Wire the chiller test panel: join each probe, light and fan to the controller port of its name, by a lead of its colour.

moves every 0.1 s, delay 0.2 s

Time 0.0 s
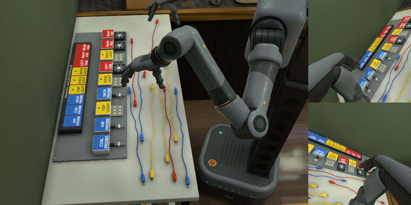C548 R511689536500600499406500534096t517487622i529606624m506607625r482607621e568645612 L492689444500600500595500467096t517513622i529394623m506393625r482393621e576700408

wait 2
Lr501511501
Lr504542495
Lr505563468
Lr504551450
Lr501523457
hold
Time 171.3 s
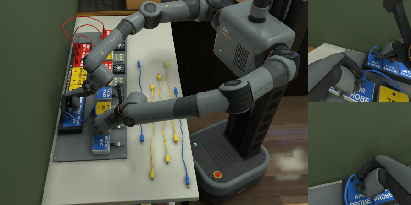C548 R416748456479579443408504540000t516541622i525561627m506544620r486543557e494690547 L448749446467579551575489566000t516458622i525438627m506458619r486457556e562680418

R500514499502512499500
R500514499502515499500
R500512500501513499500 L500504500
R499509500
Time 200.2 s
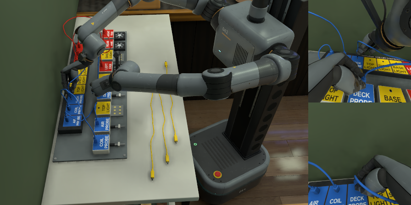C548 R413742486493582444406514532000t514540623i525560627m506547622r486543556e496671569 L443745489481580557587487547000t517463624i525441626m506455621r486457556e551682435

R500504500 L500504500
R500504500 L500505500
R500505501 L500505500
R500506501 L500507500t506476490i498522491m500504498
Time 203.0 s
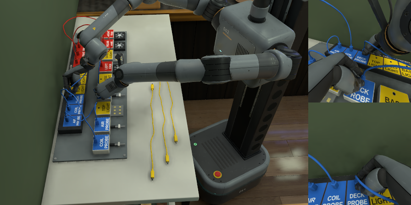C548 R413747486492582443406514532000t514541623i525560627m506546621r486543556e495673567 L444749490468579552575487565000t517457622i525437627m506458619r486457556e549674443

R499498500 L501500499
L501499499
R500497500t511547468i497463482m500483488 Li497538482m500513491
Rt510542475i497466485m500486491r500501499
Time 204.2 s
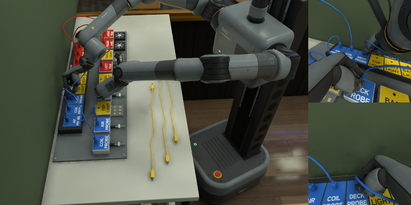C548 R413747486493582444406514532000t515540623i525561627m506547622r487542558e495673568 L444749489469580552574487565000t517459623i525436628m506458619r486457556e549673443

Rt502488500i500504497m500515503r500499505 Lt499501499i500499499m500497500
Rt501491500m500506501r500499504 L501499500t499504500i500497499m500494501
R501494506t500497500i500500499 L503492496499501500500t499510500i501495497m500484503r500502504
R501485513502500500500t500501501i500499501r500500501 L505482490t499510501i500498497m500483505r500503506
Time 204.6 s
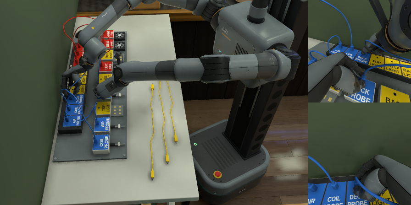C548 R413747486493582443406514532019t517529623i525565624m506564625r487540565e495673567 L444749489469580552574487566000t518460622i525434627m506456619r486457556e549673443

R502472516504500500500i500499501 L506470486496501499500i500501498m500487504r500500506
R504463516507499499500t500501500 L508461485493502498500i500503500m500493503r500501506
R504457514511498499500e509477506 L508454484489503497500i500503500r500501505
R505454512514498499500 L508450484486504497500
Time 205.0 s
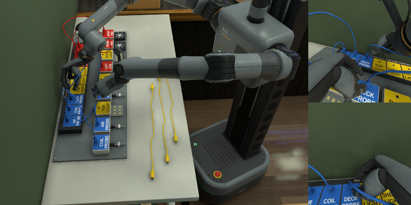C548 R413737492494585448406513533020t517529624i525565625m506565625r487540567e497667573 L446738484471583547575489565018t517470623i525433624m506438624r487458563e553666438

R508453511516498499500 L509450483484505497500i500502500m500499500
R512455510517498499500 L510453481482505496500
R516461508518498500500 L512461478482505495500
R519468507518498500500 L515468476482505495500
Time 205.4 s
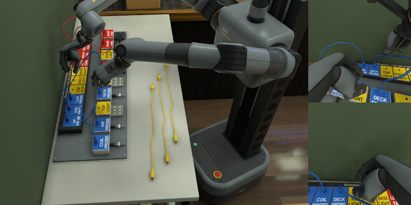C548 R417717498496595468406506532020t517529623i525565625m506565625r487540567e501657572 L451717475479593529579499561018t517471623i525435625m506436625r487460566e559655438

R525477506519498499500 L518476471481505496500
R530484506519498499500 L520483467481505496500e518480496
R536491506519498499500 L524491463482505496500e520481493
R541497505519498499500 L526497461482505496500
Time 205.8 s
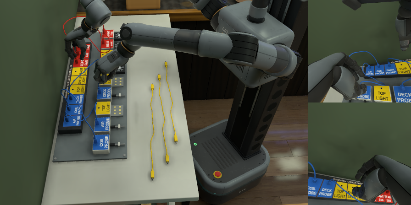C548 R427706502496600494405498530020t517529623i525565625m506565625r487540567e506648570 L458706463487599504584509553018t517471623i525436625m506436625r487460566e566646436

R545504505518498499500e513482492 L528504458482505495500
R546509504517498499500 L528509457483504495500
R546515504517498499500 L529514457483504496500
R546519503517498499500 L528517459484505496500
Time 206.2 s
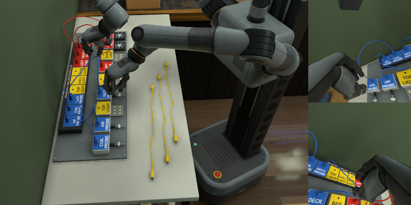C548 R445707506497598520404492526020t517529623i525565625m506565625r487540567e511641567 L471707444493597479589516544018t517471623i525436625m506436625r487460566e575641431

R546522503517499499500 L527522460484505496500
R545524502516499499500 L526524460484504496500
R544528502516498499500 L526527461485504496500e511497495
R543530502516498499500 L526529463485504496500e508502492
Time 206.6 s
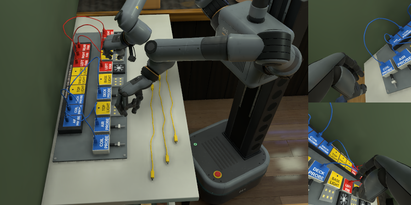C548 R465715508497590543403486521020t517529623i525565625m506565625r487540567e514638561 L483715426495590457592520533018t517471623i525436625m506436625r487460566e583639425

R543533502515499499500 L525532465484504496500e505511485
R542535501515499499500 L523535466485504496500e503520479
R540538499515499499500 L520538469485504496500e498520483
R538540497515499499500 L518540474485504496500
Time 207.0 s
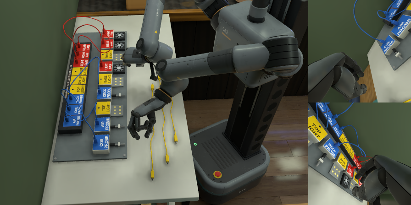C548 R483729509496578562403483515020t517529623i525565625m506565625r487540567e514640546 L494729410497578438595521522018t517471623i525436625m506436625r487460566e586643419

R531539496513499499500 L514540481487504497500
R523537497511499499500e503528460 L510537487489503498500
R515531499508499499500 L505531493491502498500
R508524499505499500500 L502523496494501498500
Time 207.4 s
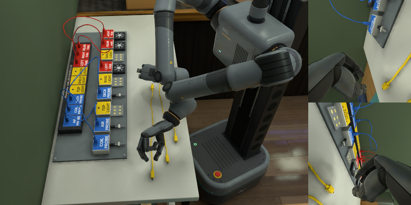C548 R497745508495564577402481510020t517529623i525565625m506565625r487540567e515651527 L500745400497565424597520513018t517471623i525436625m506436625r487460566e581650417

R503514500503500500500 L501513499497501499500
hold
hold
R500499500
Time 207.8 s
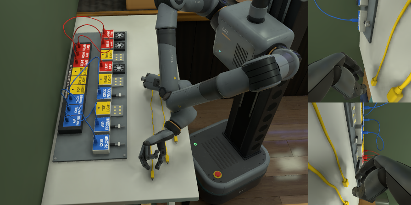C548 R499752508495560580402481508020t517529623i525565625m506565625r487540567e515657522 L501751399496561421598519510018t517471623i525436625m506436625r487460566e576654417

hold
R499502499 L500503499500499500500
R499506499 L500506498500498500500
R500510499 L500509497
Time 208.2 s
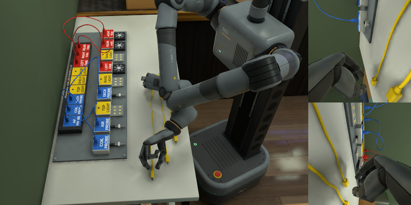C548 R499752508495560580402481509020t517529623i525565625m506565625r487540567e515657522 L501751399497561421598519510018t517471623i525436625m506436625r487460566e576654417

R500512500 L500511498500499500500
R499512500 L500512499500499500500
R499510500 L500511500
R500508500 L500508500
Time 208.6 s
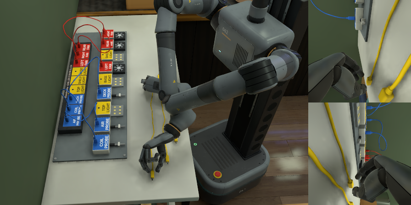C548 R499757508495560580402481509020t517529623i525565625m506565625r487540567e514661520 L501756398499561420597519512018t517471623i525436625m506436625r487460566e573658417

R501506500t500501500i500498500m500498500 L500506500i500501500m500502500
R501504500t500504500i499494500m500494500 L500503500t500496500i500505500m500505500
R500503500t500504500 L500502500m500505500
Rt500504500i499493499m500494499 Li500505500m500505500
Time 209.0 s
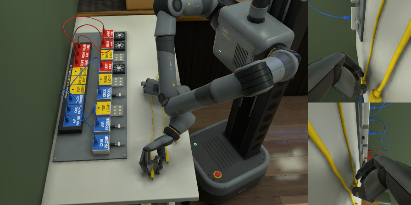C548 R499759508495560580402480508017t517530623i525564625m506563625r487540567e514663519 L501759398499560420597519512016t517470623i525437625m506438625r487460566e572660417

Rt500504500i499491499m500494500 Lt500497501i499505500m500505500
Rt500504500m500495500 Lt500497501i499506500m500505500
Rt500504500i499491499m500495500 Lt500501500i500502499m500505500
Rt500501499i499494498m500499499 Lt500497499i500504499m500501500
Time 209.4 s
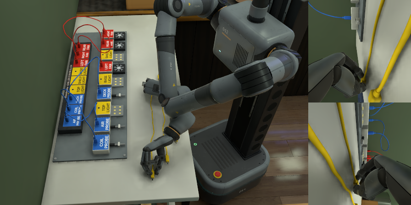C548 R498759508494560580402480508007t517534624i525561626m506555625r487540567e514663519 L501759398498560420597519512008t516467624i525441626m506444625r487460566e572660417

Rt501505498i499492497m500499499r500500499 Lt501492498i500505498m500501499r500500499
Rt501509497i499490496m500498498r500500497 Lt501488497i499507498m500502498r500500497
Rm500497498 Lt502488497i499508498m500503498
R502501501t501508498i499489497r500500497 L500499500i499509497m500503498r500500497
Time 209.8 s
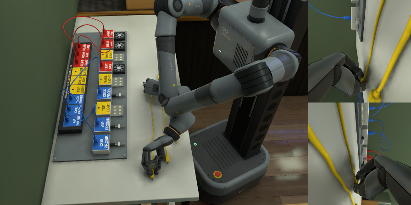C548 R498759508494560580402479508004t517536623i525561626m506553624r487540566e514663519 L501759398498560420597519512004t516465624i525441625m506447624r487460565e572660417

R502499501r500500497 L500497500m500502499r500500497
R501494501r500500497 L500492499t502493498r500500497
R500488501t502507498m500501501r500500497 L500487500t502496499i499508498m500498501r500500497
R500482500t502504499i499492497r500500497 L500483500t502497499i499507498r500499498
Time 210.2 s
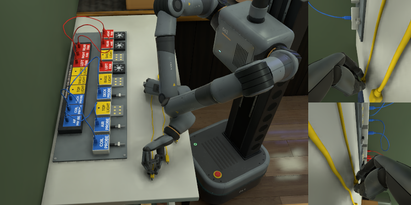C548 R499758508495560580402481508002t516536623i525559626m506551622r487540562e514662519 L501758398499561420597519512002t516464623i525441626m506450622r487460561e573659417

R501479500t502503499r500501498 L501481500t502496499
R501485500i499493498m500501501 L501486500
R500494500t502505499r500501500 L500494500
R499499500i500495498
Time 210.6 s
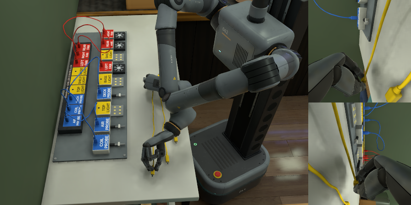C548 R499751508495560580402481509004t516534623i524558626m506552623r487541559e515656522 L501751398498561420597519512004t516466624i524442626m506448623r487459559e576654417

hold
hold
R495492500496501500500 L497492503504498502500
R489484499491502501500t502511497i499492498m500498499r500500501 L493484506508496504500t503489497i499508497m500502499r500500501
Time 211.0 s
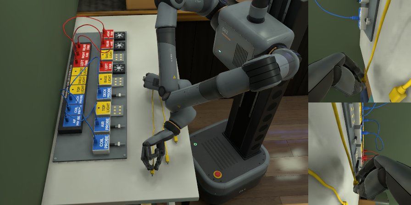C548 R499751508495560580402481509005t517534624i525559625m506552624r487541559e515656522 L501750398499561421597518512004t516466624i524442626m506447623r487459559e576654417

R483478499487503502500t503517494i499488496m500495497 L489476509512494505500t504482494i499512496m500505498
R479475500485504502500t503521492i499486495m500493496r500501499 L487473511514494506500t504479492i499514495m500507497r500499499
R475473499484504502500t504521492i499484494m500494497r500501498 L485472512515493506500r500499498
R473473498483504502500t505524489i498481492m500495497r500501498 L485473513516493506500t504479492i498518493m500504498r500499498
